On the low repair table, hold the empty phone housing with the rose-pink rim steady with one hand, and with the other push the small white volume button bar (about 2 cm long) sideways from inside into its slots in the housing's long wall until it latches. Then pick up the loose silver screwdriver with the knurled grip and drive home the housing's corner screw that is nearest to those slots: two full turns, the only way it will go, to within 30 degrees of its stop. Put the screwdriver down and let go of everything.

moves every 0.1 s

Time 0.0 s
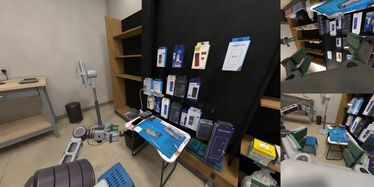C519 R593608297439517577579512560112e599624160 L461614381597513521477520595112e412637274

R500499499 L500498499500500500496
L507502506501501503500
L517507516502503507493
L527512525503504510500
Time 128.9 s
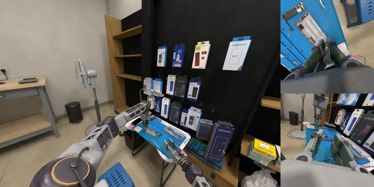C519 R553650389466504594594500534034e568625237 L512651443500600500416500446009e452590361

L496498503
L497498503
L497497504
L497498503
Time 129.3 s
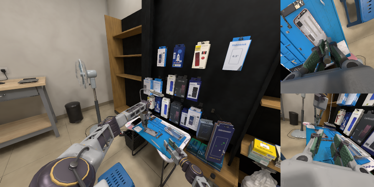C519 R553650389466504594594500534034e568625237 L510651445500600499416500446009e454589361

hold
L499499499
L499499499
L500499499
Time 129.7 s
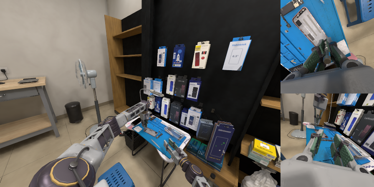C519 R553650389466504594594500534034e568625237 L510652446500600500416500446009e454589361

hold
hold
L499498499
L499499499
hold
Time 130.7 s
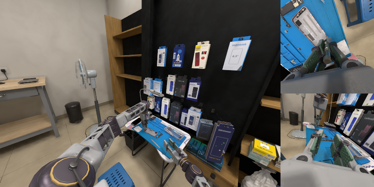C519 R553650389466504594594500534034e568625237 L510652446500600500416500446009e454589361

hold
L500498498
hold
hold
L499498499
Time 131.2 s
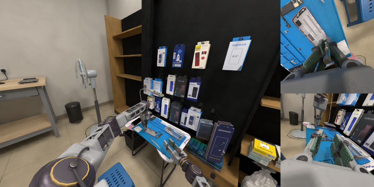C519 R553650389466504594594500534034e568625237 L510652446500600500416500446009e454589361

hold
hold
hold
L500499498
hold
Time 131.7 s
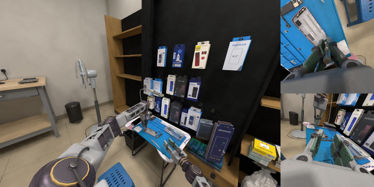C519 R553650389466504594594500534034e568625237 L510652446500600500416500446009e454589361

L500500498
L500500498500499500500
L500500498500490500500
L500501499500479500500
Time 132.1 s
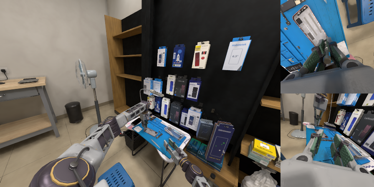C519 R553650390466504594594500534034e568625237 L510652446500600500422500437009e454590361

L500501499500473500500
L500500499500472500500
L499500499500472499500
L499501498501472499500
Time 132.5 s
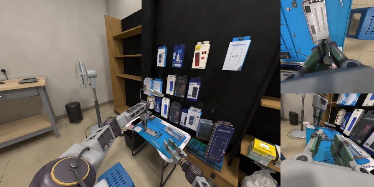C519 R553650390466504594594500534034e568625237 L510652446500600499454500411009e455590361

L500501498501473500500
L500501499500472500500
L500500499500472500500
L499500499500472500500
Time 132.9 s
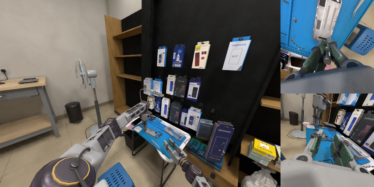C519 R553650390466504594594500534034e568625237 L510652446500600500489500401009e455591361

L499501499500472500500
L499501499500472500500
L499500499501472500500
L499500499501472500500
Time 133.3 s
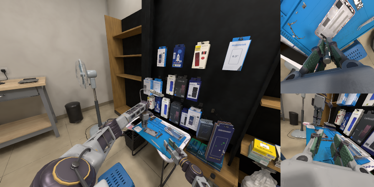C519 R553650390466504594594500534034e568625237 L510652446500600500536500407009e455592360

L499500499500473500500
L499501499500473500500
L499501499500472500500
L500500498501472500500
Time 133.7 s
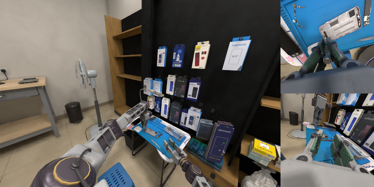C519 R553650390466504594594500534034e568625237 L510653446500600499570500429009e456593360

L500499498501472500500
L500499498500472500500
L501500498500473500500
L500501499500473500500
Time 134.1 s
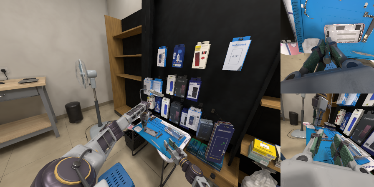C519 R553650390466504594594500534034e568625237 L510653446499600500591501459009e457595359

L499501498500473499500
L499501498500473499500
L499501498500473500500
L500501498500473500500
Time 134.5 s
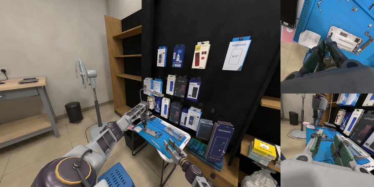C519 R553650390466504594594500534034e568625237 L510653446500600500600500499009e457596359

L500501498500473500500
L500501498500473500500
L500500498500472500500
L500501498500472500500
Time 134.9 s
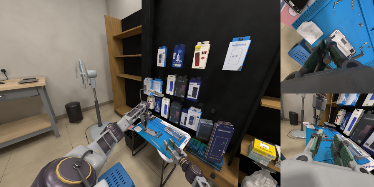C519 R553650390466504594594500534034e568625237 L510653445499600500589500545009e458597358

L499501498500473499500
L499501498500473499500
L500501499499473500500
L500501499499473500500
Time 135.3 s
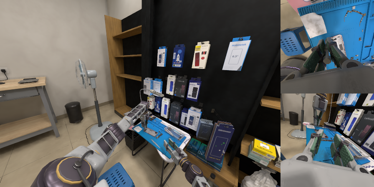C519 R553650390466504594594500534034e568625237 L510653446500600499564501577009e460598358

L500501498500473500500
L500501497501473500500
L500501498500472500500
L500500498500472500500
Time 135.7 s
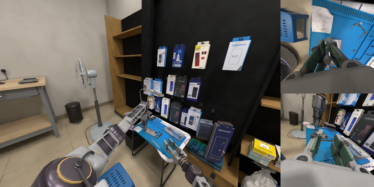C519 R553650390466504594594500534034e568625237 L510653445500600500526500596009e461600357

L500501498500473500500
L500501499500473499500
L500501499500473499500
L500501498500475500500
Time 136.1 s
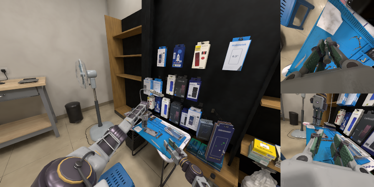C519 R553650390466504594594500534034e568625237 L510653446500600500486500599009e462601357

L500501498500485500500
hold
hold
L500498498
L500494498
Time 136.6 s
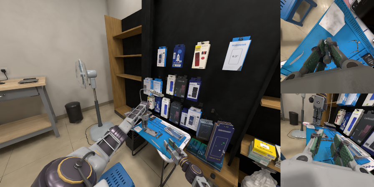C519 R553650390466504594594500534034e568625237 L510653445500600500477500597009e462601356

L499492498
L500491499500503500500
L500493499500518500500
L501495498500534500500
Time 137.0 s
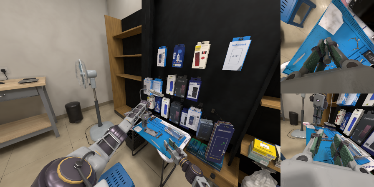C519 R553650389466504594594500534034e568625237 L510651445500600500483500599009e462600356

L501497498500541501500
L502498497500542501500
L501498498500542500500
L500497498500543500500
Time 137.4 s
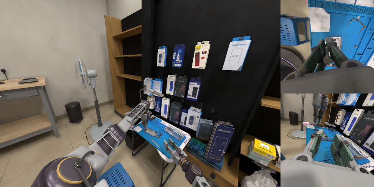C519 R553650389466504594594500534034e568625237 L511651445499600500550501587009e461599357

L500497498500542500500
L501498498500542500500
L501498498500542500500e498493503
L501498498500542500500
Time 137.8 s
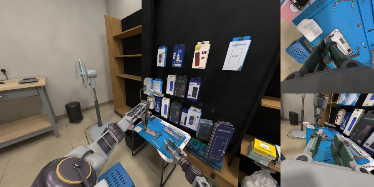C519 R553650389466504594594500534034e568625237 L511651445500600500592500539009e459598358

L500497498500543500500
L501498497500542500500
L501498498500541501500
L501498498500541501500
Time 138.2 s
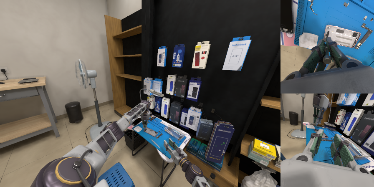C519 R553650389466504594594500534034e568625237 L512651444500600500597500476009e457596359

L501498498500541500500
L501497498500541500500
L501497498500541500500
L501498498500541500500
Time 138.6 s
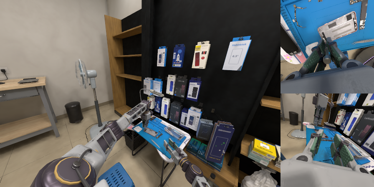C519 R553650389466504594594500534034e568625237 L512651444500600500565500424009e457595359

L500498498500540500500
L500498498500540500500
L501498497501541500500
L501498497501541500500
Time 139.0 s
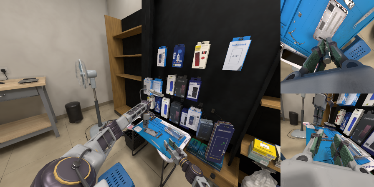C519 R553650389466504594594500534034e568625237 L512651444500600499516499401009e455594360

L500498498500540500500
L501497498500541500500
L501497498500536501500e503494502
L500497499500520500500
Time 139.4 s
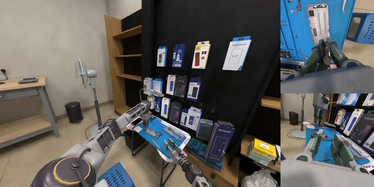C519 R553650389466504594594500534034e568625237 L513651443499600500451500413009e455592360

hold
L500498499500501500500
hold
hold
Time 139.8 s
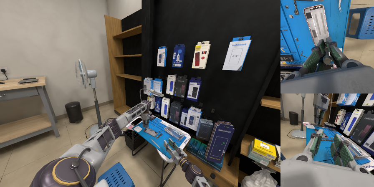C519 R553650389466504594594500534034e568625237 L513651443500600500446499416009e455592360

hold
L499498499
L497498500
L495498501
L495498502
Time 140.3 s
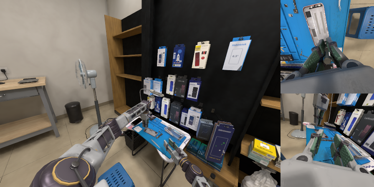C519 R553650389466504594594500534034e568625237 L512651444500600500447499416009e455592360

L495498502
L497498501
L498500500
hold
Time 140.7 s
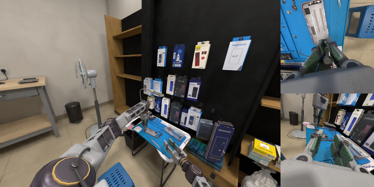C519 R553650389466504594594500534034e568625237 L510651445500600500447500416009e455591361

L500500499
L500499499
hold
L499498499
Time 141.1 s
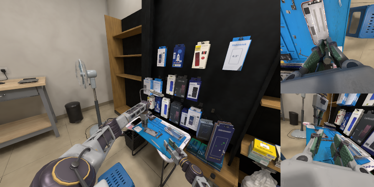C519 R553650389466504594594500534034e568625237 L511652445500600500446500416009e455592361

hold
L500499498
L500499498
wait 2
L499500499
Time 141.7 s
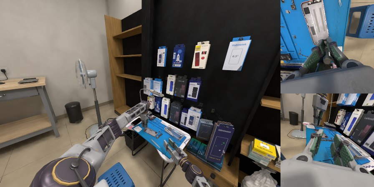C519 R553650389466504594594500534034e568625237 L511652445500600500446500416009e455592361

L500498499
hold
hold
hold
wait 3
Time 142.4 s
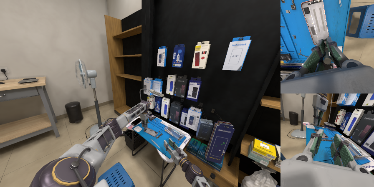C519 R553650390466504594594500534034e568625237 L511652445500600500447499416009e455592361

L499499498
hold
L499500499
L499500499500497500500
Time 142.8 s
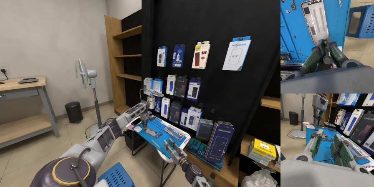C519 R553650390466504594594500534034e568625237 L510652445500600500446500416009e455592361

L499501499500487500500
L499501499500477500500
L499500498501472500500
L499500498501472500500
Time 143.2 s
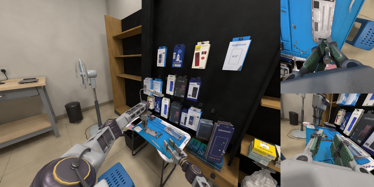C519 R553650390466504594594500534034e568625237 L510652445500600500478500402009e455593360

L499501498500473500500
L500501499499472501500
L500500498500471501500
L499500498500472500500
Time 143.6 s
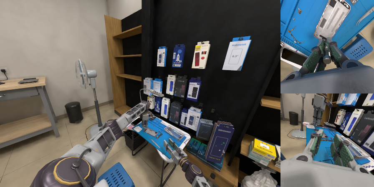C519 R553650390466504594594500534034e568625237 L510652445500600500520500402009e456594360

L499501498500472499500
L500501498500472500500
L500500498500472500500
L500500498500472500500
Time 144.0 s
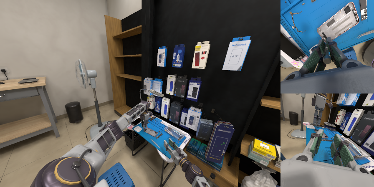C519 R553650390466504594594500534034e568625237 L510652445500600500559500419009e456595359

L500501498500472500500
L500501498500472500500
L500501499500472500500
L500501499500472500500
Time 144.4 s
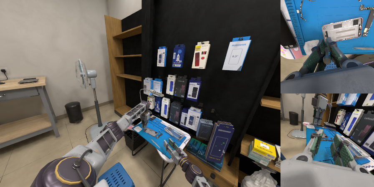C519 R553650390466504594594500534034e568625237 L510652445500600500587500450009e457596359

L500500499500472500500
L499501499500472499500
L499501499500472499500
L500501498501472500500
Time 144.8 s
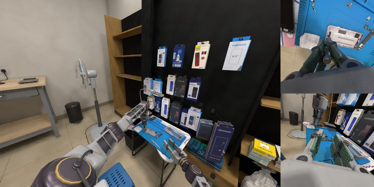C519 R553650390466504594594500534034e568625237 L510652445500600500600500490009e458597359

L500501498501473500500
L500501498500472500500
L500501498500471500500
L500501498500473500500
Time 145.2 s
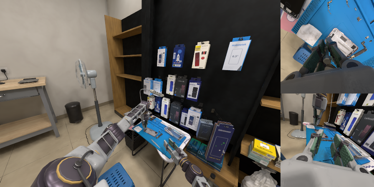C519 R553650390466504594594500534034e568625237 L510653445500600500595500531009e459599358

L500501498500472500500
L500500498500472500500
L500501498500473499500
L500501498500482499500
